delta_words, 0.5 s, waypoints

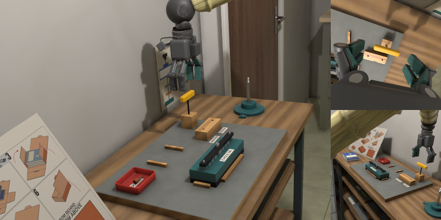R 29 398 1258, 0 100 -1, 48 1 88, 104. Base. Camera 568, -3 36 93, 100 10 0

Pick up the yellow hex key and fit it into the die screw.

R down 47 away 4 cw 1 B500500500
